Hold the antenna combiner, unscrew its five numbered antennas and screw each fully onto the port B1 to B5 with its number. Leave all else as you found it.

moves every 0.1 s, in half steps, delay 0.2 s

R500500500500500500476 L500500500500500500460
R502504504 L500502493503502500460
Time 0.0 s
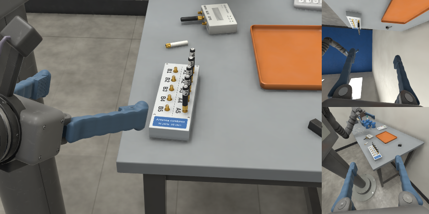C539 R476595373541543580589501454124e390622341 L532600496509531405599486505124e464634571

R504510508500498500500 L501506483507504498460
R511522518500494500500 L501512463515512494500
R519534527500492500500 L500518440524520491460
R528550542500488500500 L496526416534528485460
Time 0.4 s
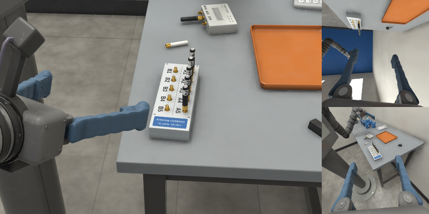C539 R477596374540543581589501455115e390623341 L532601493507534406599485502085e467633572

R537566553500486500500 L487532402542532482460e612436518
R541576564501484498500 L475534398545534477460e622428508
R543582568501482498500 L466534403547534475500e625424495
R545584570500482497500 L458530413544532476460e621424479
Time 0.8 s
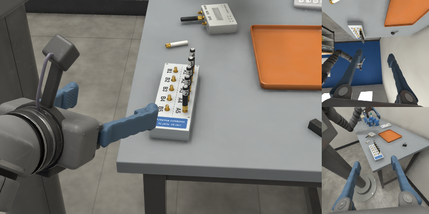C539 R483606382533543584593501463100e394626344 L530606477495555416595478479068e485623575

R545584570498482499500 L452526421541528476470e618430461
R545582567498484499500 L449520428540526478500e613438441
R540574563500484500500 L445514433537522481500e611444421
R536566555500486500500 L448508440537518485500e603450405
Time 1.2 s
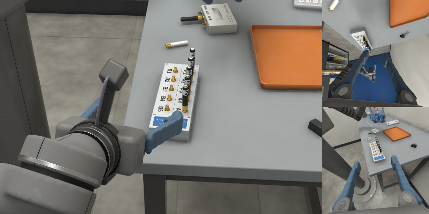C539 R491623396523543588597500475100e401630349 L521611461491578438585473454033e506610569

R531558549500488500500 L451502442534516488500
R525548539498490499500 L459500451529512492500
R520538530498492499500 L466498459525510494500
R516526522 L475498471520506497500
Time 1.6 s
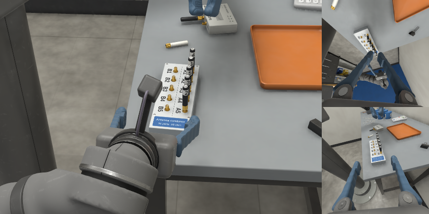C539 R497632404515542589599500483100e408633353 L513612452492589455578478442015e523601552

R512518514500496500500 L483496477513504500500
R507510508 L491498486507502500500
hold
L498500499
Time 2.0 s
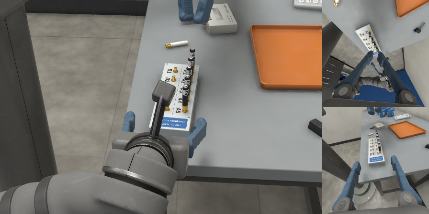C539 R498635407513542590599500485100e410633354 L510611448491592463577482438015e529596542

hold
hold
L500502500501504498500
R501504508e502508511 L500510500505530486500
R502512517 L500520500511562476500
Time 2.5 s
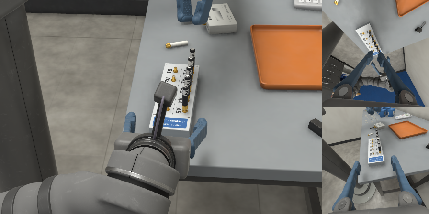C539 R498636407513542590599500485100e410633354 L510612448491593463576482438015e530596541

R504520531 L500528500515588467500e525446477
R505528539 L500532500519602465500e529440469
R508532546 L500534500521610466500e528438461
R506534548 L500534500523612470500e526436457
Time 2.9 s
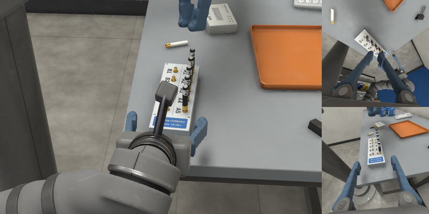C539 R499639411513542590599500485100e411635358 L510616448493596474538479410015e533588538

R505528539 L500534500524614475500e522436454
R504522531 L500534500525610481500e519440452
R504514521 L500532500521594489500
R502510514 L501530498518572493500
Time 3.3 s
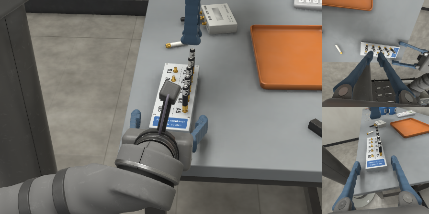C539 R500644419513542590599500485100e411638362 L510623448499600494462494408015e538577530

R501506508 L501520498511544496500
hold
hold
hold
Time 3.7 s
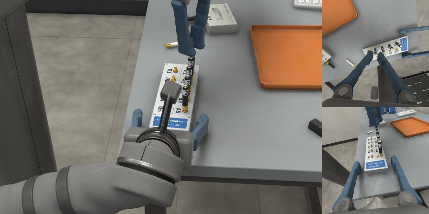C539 R501645420513542590599500485100e411639364 L510626448500600500440500420015e539572525

hold
R500500500500500500460
R500502500500500500460
R500502500500500500460
hold
R500500500500500500460
R500500500500500500460
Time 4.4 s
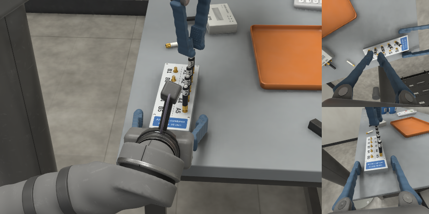C539 R501645420513542590599500485076e411639364 L510626448500600500440500420015e539572525

R500500500500500500490
R500500500500500500490
R500500500500500500490
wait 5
L500508500
L499518502
L499526502
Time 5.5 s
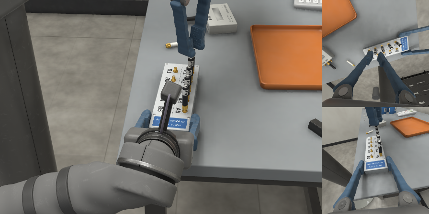C539 R501645420513542590599500485069e411639364 L510626448500600500440500420015e539573525

L500526500
L498524499
L500522500
hold
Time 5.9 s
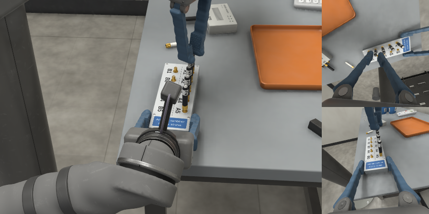C539 R501645420513542590599500485069e411639364 L510631448500600500440500420015e538575525

L500508500
L500504500
hold
hold
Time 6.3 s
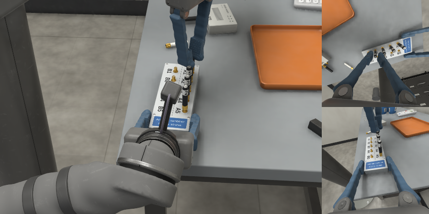C539 R501645420513542590599500485069e411639364 L510632448500600500440500420014e538576526

L500502500499500502486
hold
hold
hold
L500500500500498500500
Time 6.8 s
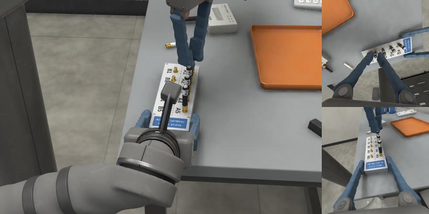C539 R501645420513542590599500485069e411639364 L510632448500600500440500420008e538576526

L500500500501490498500
L500500500501480498500
L500500500500468500500e497516498
L500500500500460500500e496522499
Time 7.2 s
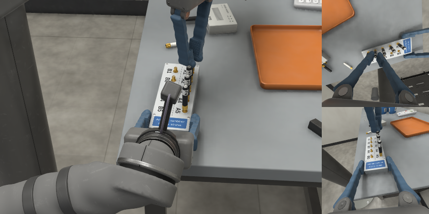C539 R501645420513542590599500485069e411639364 L510632448500600500444500417008e538576526

L500500500500448500500
L500500500500436500500
L500500500500420500500
L500500500500406500500
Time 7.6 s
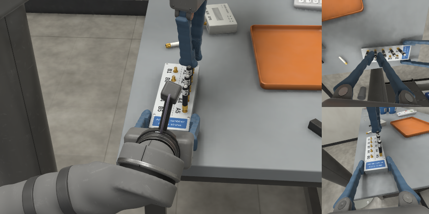C539 R501645420513542590599500485069e411639364 L510632448500600500470500405008e538580525

L500500500500386500500e496516499
L500500500500370500500e499508502
L500500500500360500500e499502502
L500500500500356500500e499500502
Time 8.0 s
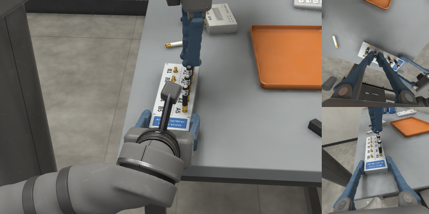C539 R501645420513542590599500485069e411639364 L510632448500600500533500406008e537583525

L500500500500354500500e500500503
L500500500500354500500e500498503
L500500500500354500500e500496503
L500500500500354500500e502496501
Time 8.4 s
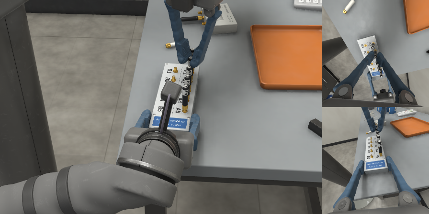C539 R501645420513542590599500485069e411639364 L510632448500600500594500465008e537583525

L500500500500354500500e500504500
L500500500500354500500e498506499
L500500500500354500500e498504499
L499500502500354500500e501500498
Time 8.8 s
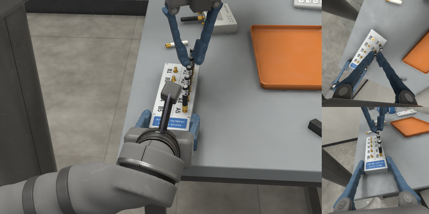C539 R501645420513542590599500485069e411639364 L510632448500600500587500550008e537583525

L499500502500354500500e501498498
L500500500502354501500e501498498
L500500500502354501500e500498497
L500500500502354501500e500500497
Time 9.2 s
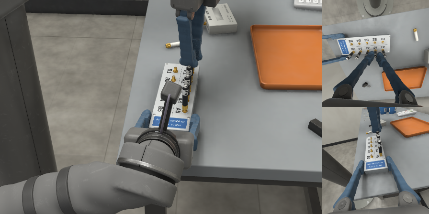C539 R501645420513542590599500485069e411639364 L510632448500600500517500599008e537583526

L500500500500354500500e501500498
L500500500500354500500e501500498
L500500500500356500500e501500498
L500500500502364501500e498510496
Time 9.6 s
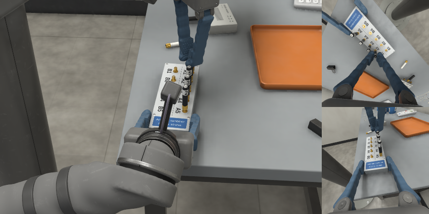C539 R501645420513542590599500485069e411639364 L510632448500600500435500576008e537583525

L500500500500404500500
L500500500500448500500
hold
hold
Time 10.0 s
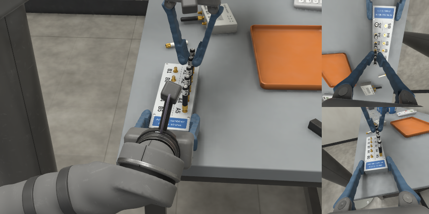C539 R501645420513542590599500485069e411639364 L510632448500600500403500522008e536585525

hold
L500500500500500500510
L500500500500502500505
hold
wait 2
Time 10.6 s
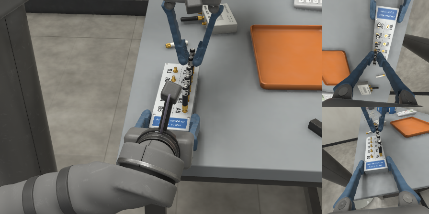C539 R501645420513542590599500485069e411639364 L510632448500600500402500521012e536585525

hold
hold
hold
L500500500500506500500
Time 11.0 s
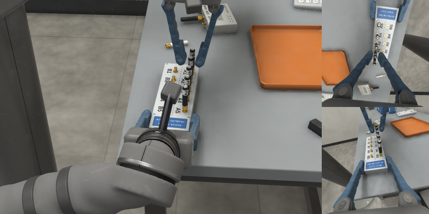C539 R501645420513542590599500485069e411639364 L510632448500600500402500521013e536585525

L500500500500544500500
L500500500500590500500
L500500500500622500500
L500500500500634500500
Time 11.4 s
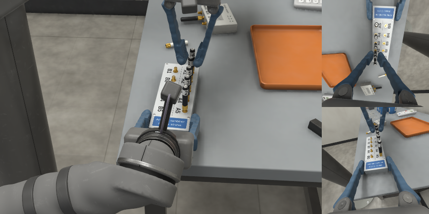C539 R501645420513542590599500485069e411639364 L510632448500600500414500551013e537583525

L500500500500636500500
L500500500500636500500
L500500500500636500500
L500500500500638500500
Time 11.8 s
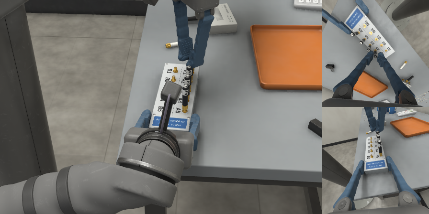C539 R501645420513542590599500485069e411639364 L510632448500600500469500595013e539574526

L500500500500638500500
L500500500500638500500
L500500500500636500500
L500500500502636501500
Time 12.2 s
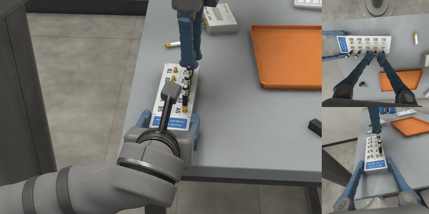C539 R501645420513542590599500485069e411639364 L510633448501600500558500582013e539566526

L500500500502636501500
L500498500499638502500
L500498500499638502500
L500500500499636502500
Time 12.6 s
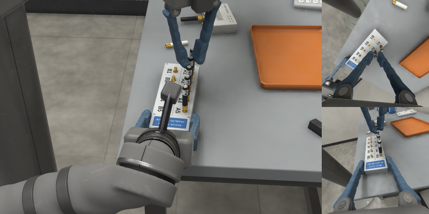C539 R501645420513542590599500485069e411639364 L510632448500600500599500513013e540558525

L500500500500636500500
L500500500500636500500
L500500500500638500500
L500500500500638500500
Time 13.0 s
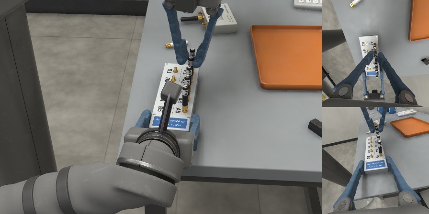C539 R501645420513542590599500485069e411639364 L510632448500600500577500436013e539552524

L500500500500638500500
L500498500500636500500
L500500500500636500500
L500500500500636500500
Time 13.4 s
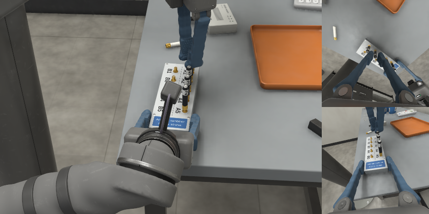C539 R501645420513542590599500485069e411639364 L510632448500600500504500400013e538546523

L500500500500638500500
L500500500500630500500
L500500500500592500500
hold
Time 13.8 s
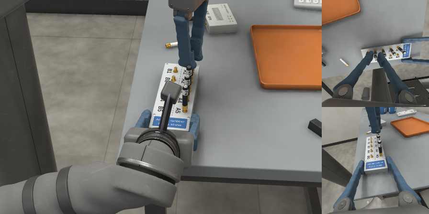C539 R501645420513542590599500485069e411639364 L510632448500600500438500422013e537540522

hold
hold
hold
L500500500500500500487
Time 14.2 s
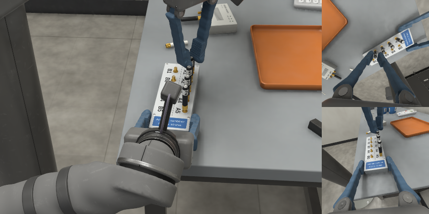C539 R501645420513542590599500485069e411639364 L510633448500600500423500436013e537539522

hold
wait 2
L500498500500492500500
L500498500500452500500
L500498500502408501500
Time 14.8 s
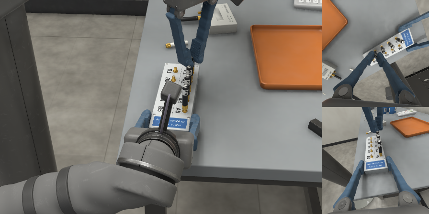C539 R501645420513542590599500485069e411639364 L510633448500600500423500436008e537539522

L500498500502374501500
L500498500500362500500
L500498500500358500500
L500498500500358500500
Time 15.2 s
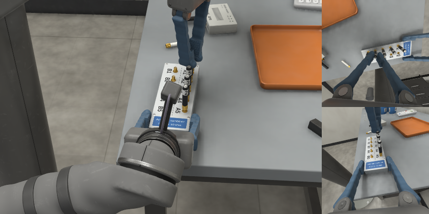C539 R501645420513542590599500485069e411639364 L510633448500600500477500403008e538543523

L500498500500358500500
L500498500500358500500
L500498500500358500500
L500498500500358500500
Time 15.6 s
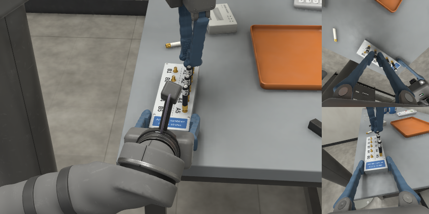C539 R501645420513542590599500485069e411639364 L510632448500600500550500413008e539549524

L500498500500358500500
L500498500500358500500e503546510
L500498500500358500500
L500498500500356500500
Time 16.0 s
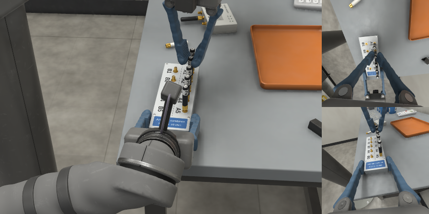C539 R501645420513542590599500485069e411639364 L510632448500600500598500481008e539556525

L500498500500356500500
L500498500500358500500
L500498500500358500500
L500498500500358500500
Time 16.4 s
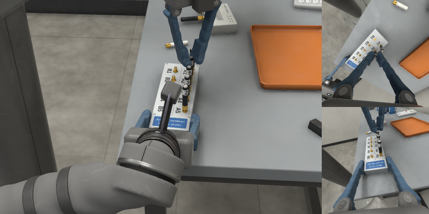C539 R501645420513542590599500485069e411639364 L510632448500600500578500562008e539564526

L500498500500358500500
L500498500500358500500
L498498499500358500500
L498498499500358500500
